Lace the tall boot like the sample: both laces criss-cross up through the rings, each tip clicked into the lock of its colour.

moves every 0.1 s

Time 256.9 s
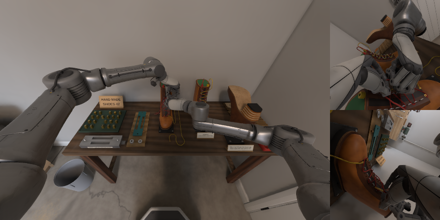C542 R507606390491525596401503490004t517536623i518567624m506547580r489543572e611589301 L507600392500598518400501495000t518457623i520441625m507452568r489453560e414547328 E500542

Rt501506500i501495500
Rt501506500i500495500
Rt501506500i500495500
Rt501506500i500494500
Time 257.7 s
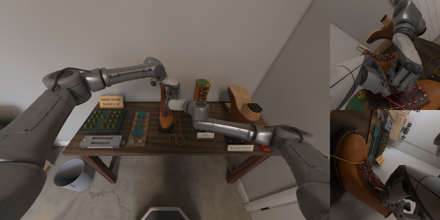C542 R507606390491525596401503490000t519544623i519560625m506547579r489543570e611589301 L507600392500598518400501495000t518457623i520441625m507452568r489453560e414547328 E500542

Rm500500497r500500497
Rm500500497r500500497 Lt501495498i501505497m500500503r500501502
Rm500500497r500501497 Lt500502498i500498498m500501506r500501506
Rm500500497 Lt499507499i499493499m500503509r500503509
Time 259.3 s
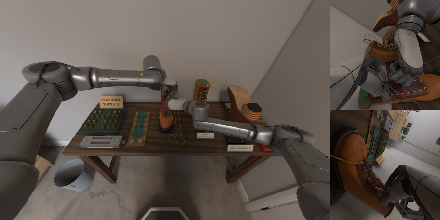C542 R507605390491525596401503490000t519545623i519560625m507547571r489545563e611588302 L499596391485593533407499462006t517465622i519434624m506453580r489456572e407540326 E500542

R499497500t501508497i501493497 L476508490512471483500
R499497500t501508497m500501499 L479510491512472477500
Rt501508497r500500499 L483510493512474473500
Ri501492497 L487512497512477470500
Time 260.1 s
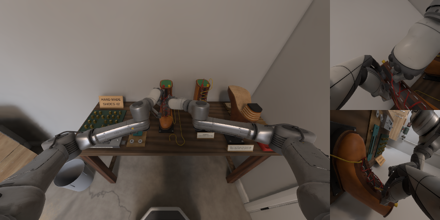C542 R507604390491525596401503490000t519545624i519560625m507548570r489546561e612587302 L491603389529570566476572434005t517465622i519434624m506453580r489456572e393601303 E500542

R500498498t501509496i502492496 L496515496518494474500e532581443
Rt501509496 L496514497514494482500e532558455
R500499499t501509496m500500499r500500499 L497511500508494489500
Rt501509496 L498506501504496494500
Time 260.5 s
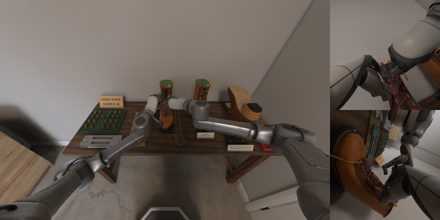C542 R507604390491525596401503490000t519545623i520559625m507548569r489546561e611587302 L491607389537550578499585447005t517465622i519434624m506453580r489456572e404626285 E500542

Rt501509496
hold
Ri501492496
Lt500499500i500502500
Li500501500
Lt500496499i500504498m500500498r500500498
Rt501509497 Lt500498500i500502500m501500500r500501500
Li500502499
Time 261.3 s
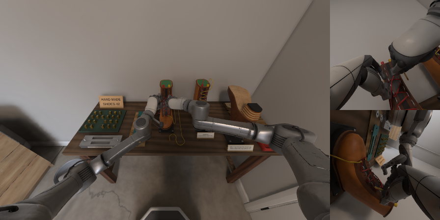C542 R507604390491525596401503490000t519545623i520559625m507548568r489546560e611587302 L490607389537549579501585447001t518463622i519436623m507453579r489457571e406628283 E500542

Lt500497499i501504499m500500498r500500498
Rt501509496 L500499499500499499500t500501500i499500500m499500501r500499500
Rt501507497i501493497 L501500500504496495500t500498500i500502500m499500500r500499499
Rt501506498i501495498m500500502r500499502 L504501502509493490500t500501501i500498501m500500502r500500502
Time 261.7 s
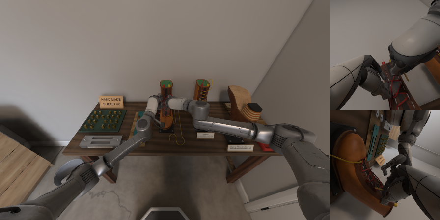C542 R507604390491525596401503490000t519545623i520559625m507548568r489546560e612587302 L491607389536546581504586449000t518462622i519437623m507454579r489456570e409630281 E500542

Rm500499503r500499503 L507503504514489485500i500499501m500499501e538517490
Rm500499504r500499503 L509505506518486482500e536507503
Ri500494497r500499503 L510505506520486481500
L510503506518488482500
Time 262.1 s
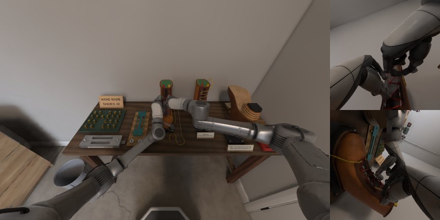C542 R507604390491525596401503490000t519545624i519560625m507547572r489545564e611587302 L494608393526512596537590478001t518462622i519436624m507453580r489456572e424634281 E500542

L508501507512492488500
L504504508506496494500
L499509510
L498502503500500500500t500499500i500502500
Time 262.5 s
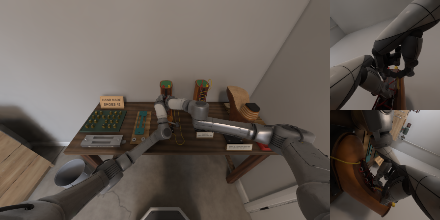C541 R507603391491524597401503490000t519545624i519560625m507547572r489544565e611588305 L496606397522500598547588490001t518462622i519436624m507453580r489456572e433631290 E500542

Lt501495500i501506500
hold
L497503502499500501500t501495500i501506499
Lt501495500i500505499
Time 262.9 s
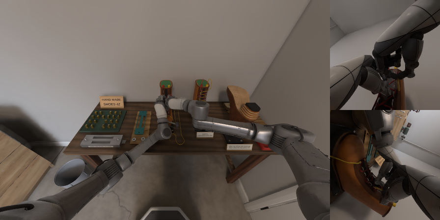C542 R507604391491525596401503490000t519545624i519560625m507547572r489544565e611588304 L496605396522500598546588490000t518457622i520442624m507453580r489456572e433631289 E500542

L499502504t500498499i500503498m500500499r500500499
L499499501t500497499i500504499m500500497r500500497
L498495497500500500500t500497499m500500496
L498492497r500500497
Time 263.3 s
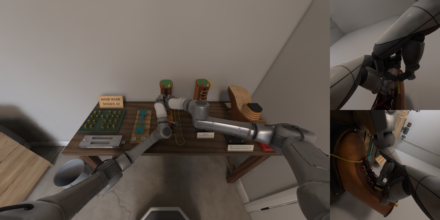C542 R507604390491525596401503490000t519545624i519560625m507547572r489544565e611587302 L496605396522501598546588489000t519456622i520444624m507453578r489456569e433631287 E500542

L499492497m500500497r500500497
Lm500500497
Li501504498r500499498
hold
L499499499t500496499r500499499
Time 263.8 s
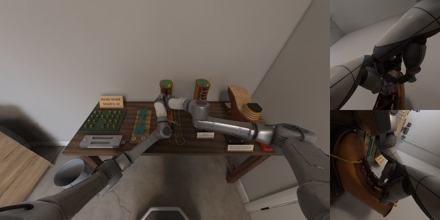C542 R507604390491525596401503490000t519545624i519560625m507547572r489544565e611587302 L496603395522500598546588489000t518456623i520444624m507453574r489456566e432631287 E500542

L498498499498500500500
L495496498494500499500
L493497497490500495500i500503498
L491500496488501488500t501497498
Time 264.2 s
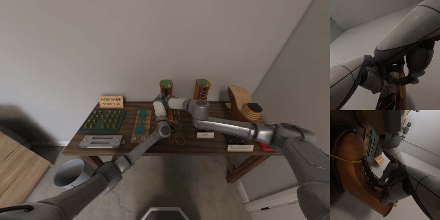C542 R507603390491525596401503490000t519545624i519560625m507547572r489544565e611587302 L495603395522508597548586482000t518456623i520444624m507453574r489455565e433633283 E500542

Rt501507497m500500501 L491503495487500481500
Ri501493497r500500499 L493507493488500476500e516508487
Rm500501500r500501499 L494510493489499473500t500498499i500501499m500500501e516506489
Rm500501499 L494511494490499472500t500502500i500497500m500500502r500501503
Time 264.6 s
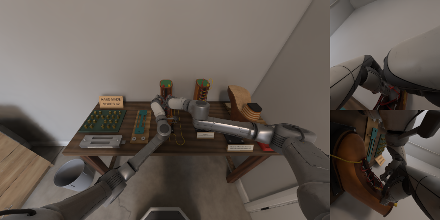C542 R507604390491525596401503490000t519545624i519560625m507547573r489545564e611587302 L492606393528516595573561468000t519456622i520444624m507453574r489455565e439637277 E500542

Rr500501499 L496511494489499472500t499506500i499493500m500499504r500501505e524505486
Rm500500499 L499509495489499472500t499507500i499492500r500501505e515501495
L500509496490499473500t499505500m500500502e507498503
L501509498490499473500m500500502e503497507
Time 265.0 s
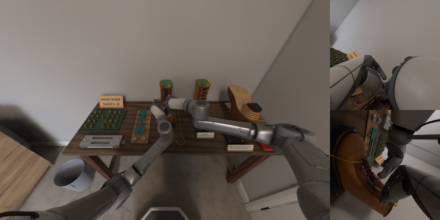C542 R507604390491525596401503490000t519545624i519559625m507548571r489546563e611587302 L491611391534518592590521462002t518463622i519436624m507452578r489456571e445638274 E500542

L501508498490499476500r500500501e504497505
L501505498492500482500m500500502e504498503
L500502498495500489500t500499500m500501501e502498502
Lm500501501
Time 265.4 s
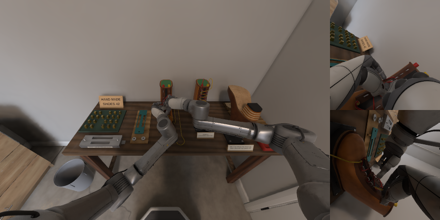C542 R507604390491525596401503490000t519545624i519559625m507548571r489546563e611587302 L492614391539518590592491462003t517463622i519435624m507452580r489456571e446637275 E500542

hold
hold
L500500501
L501500503
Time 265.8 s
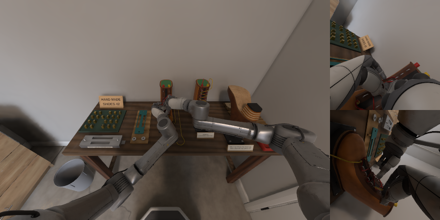C542 R507604390491525596401503490000t519545624i519559625m507548571r489546563e611587302 L492614391539518590592490462002t518462622i519435624m507453580r489456571e446637275 E500542

L501500506
L501501507
L500501506
L500500504
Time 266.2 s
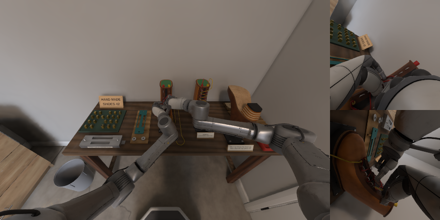C542 R507604390491525596401503490000t519545624i519559625m507548571r489546563e611587302 L493614394539518590592490462002t518462622i519435624m507453580r489456571e447636277 E500542

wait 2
L499499499t500499500
Lt501496500i501504500
hold
Lt501496500
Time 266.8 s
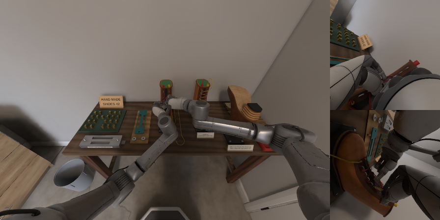C542 R507604390491525596401503490000t519545624i519559625m507548571r489546563e611587302 L493615395539518590592490462000t518459622i519437624m507453580r489456571e447636277 E500542

Lt501496500i500504500
Lt501496500i500504500
Lt500501500i500504500
Li501505499
Li501506499
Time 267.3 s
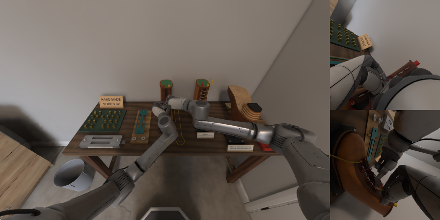C542 R507604390491525596401503490000t519545624i519559625m507548571r489546563e611587302 L493615395539518590592490462000t518459622i520441625m507453580r489456571e447636277 E500542

L500499499501500500500i501506499
L500499499t500498499i500503498
Lt501494498i501506496m500500498r500500498
Lm500500496r500500497
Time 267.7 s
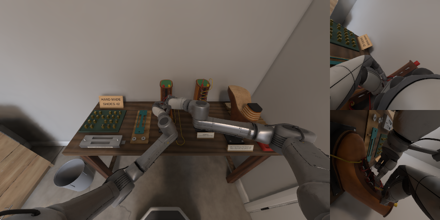C542 R507604390491525596401503490000t519545624i519559625m507548571r489546563e611587302 L493615395539517590592491462000t518458622i520442624m507453579r489456571e447636277 E500542

L500498496r500500497
L500497494500500501500m500500497r500500497
L499496494501503506500m500500497r500500497
L497494495502507513500i500505498m500500497r500500497e479500504
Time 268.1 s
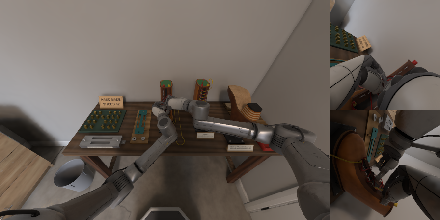C542 R507604390491525596401503490000t519545624i519559625m507548571r489546563e611587302 L493614393541519589591497459000t519457622i520443624m507453575r489456567e446636277 E500542

L495493498502510520500t500498500i500503499m500500497r500499497e467498509
L494492501503513524500
L493491502503514526500
L494491502503515526500
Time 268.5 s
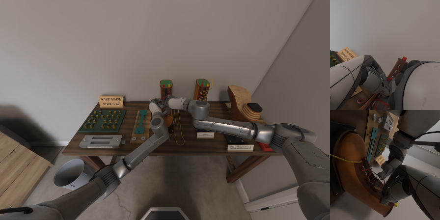C542 R507604390491525596401503490000t519545624i519559625m507548571r489546563e611587302 L491611393547532582577530444000t518457622i519443624m507453572r489455564e431635281 E500542

L495491502504515527500i500504498m500500501r500500501e456483517
L494491502504515526500t500497499e455479519
L494492503503514526500t500496499i501505498e457475520
L495491504503514527500i501505497m500499499r500500499e460471521
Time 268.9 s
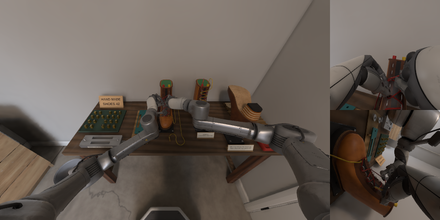C542 R507604390491525596401503490000t519545624i519559625m507548571r489546563e612587302 L490609394548547574546558433000t518457622i519443624m507453573r489455565e413626288 E500542

L496491504503515527500t500495498i501506497m500499498r500499498e462466522
L496491504503515526500t500494498m500499497r500499497e464463522
L496492505503513523500i501507497m500500497e470463521
L496494506502510519500m500500497r500499498
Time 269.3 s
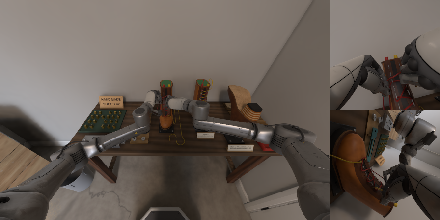C542 R507604390491525596401503490000t519545624i519559625m507548571r489546563e612587302 L488607396542560568512571430000t518457622i519443624m507452570r489454562e398612297 E500542

L497497507501506511500r500499498
L499499508500503504500i501506497
L499500507t500495498i501505497
L499500505t500497499i501504498m500500502r500501502
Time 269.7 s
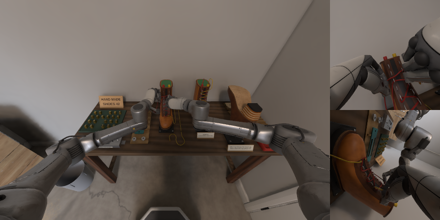C542 R507604390491525596401503490000t519545624i519559625m507548571r489546563e611587302 L487606400540563566501572431000t518457622i519444624m507452568r489453561e395606300 E500542

Lm500500503r500501503
Lm499500504r500501503
Lr500501502
Lr500501502
Lm500500501
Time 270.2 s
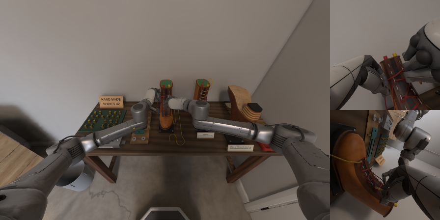C542 R507604390491525596401503490000t519545624i519559625m507548571r489546563e612587302 L487607400540563566501572430000t518457622i520444624m507452572r489455564e396606300 E500542

hold
hold
Lm500500501
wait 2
Lt500498499i500503498m500500501r500500501
Lt500502500i500498499m500500502r500501503
Lt499506500i499492499m500500506r500501505
Lt499507500i499491500r500501505
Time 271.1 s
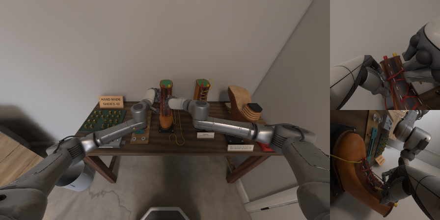C542 R507604390491525596401503490000t519545624i519559625m507548571r489546563e612587302 L487607400540563566501572430000t518460622i519439624m507453577r489456569e396606300 E500542

Lt499506500i499492500m500501504
Li499496500m500500502
Lt500501500
hold
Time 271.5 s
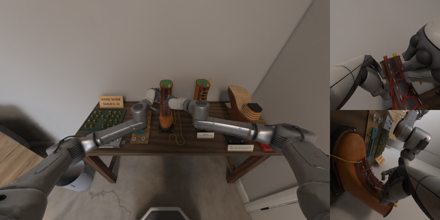C542 R507604390491525596401503490000t519545624i519559625m507548571r489546563e612587302 L487607400540563566501572430005t517465622i518433624m507453580r489457571e396606300 E500542

L499497498
L496495495
R499499498499503501500 L492492491i500501500
R498498498498509503500 L489490488500501500500
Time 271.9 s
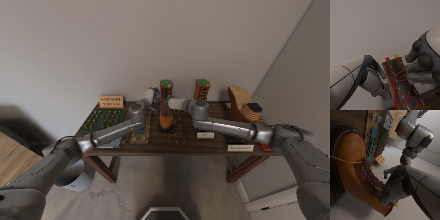C542 R507604390494526596400502493000t519545624i519559625m507548571r489546563e611588302 L485605398540563566501572430005t517465622i518433624m507453580r489457571e393606299 E500542

R497496498496519506500 L490489487501502500500
R496495498493530510500t501508497 L493491488501503500500e486492497
R495494498492534514500i501492496m500500499r500500499 L496494489500504500500e488492498
R495494498493532518500t501509496i502492496 L497495490500504500500
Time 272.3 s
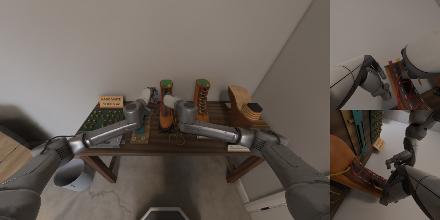C542 R507602389527538589407487534000t519545624i519559625m507548571r489546563e599598305 L483601393543563564498572431005t517465622i518434624m507453580r489457571e387603297 E500542

R497496498498528521500t501509496m500501498r500501498e454534500 L498495490501504501500
R498496499505525523500t501509496m500501498 L499495489501505501500
R498496500511521525500t501509496m500501498r500501498 L499495491501505500500
R498497500516517527500t501509496 L498495493501504500500
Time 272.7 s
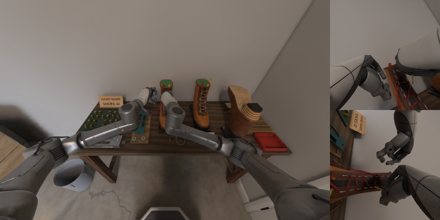C542 R506601389540544580434453559000t519545623i520559625m507549568r489547561e581613302 L482599390547562563493573432005t517465622i518434624m507453580r489457571e383601295 E500542

R498497500519514528500t501509496e473528481 L498496496501505500500
R499497500520511529500 L498496499501505501500
R500496500520507530500 L497496501501505501500
R500496499520502532500e489513488 L497496501500505500500
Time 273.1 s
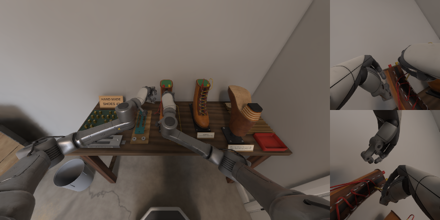C542 R506600390535539585466421550000t519545623i520559625m507549568r489547560e571624294 L481598389550562560488574434005t517465622i518434624m507453580r489457571e381599294 E500542

R501496498520497534500e497508491 L497496502500505500500
R502496497520492535500e503505493 L497496502501505500500
R500496500518491531500e502502497 L499497503501505500500
R498497504514493523500t501509496 L502498504501504500500
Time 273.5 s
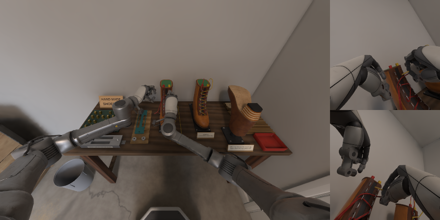C542 R505598390511525596507403525000t519545623i520559625m507549568r489547560e571626291 L480597391554562557483574435005t517465622i518434624m507453580r489457571e379598294 E500542

R497498507508496514500t501509496 L503498505
R498498508503499507500t501508497 L504498504500501501500
R499498506t501506497i500494497m500499501r500499501 L504498502
Rt501506498m500499503r500499503 L502498500500500500500
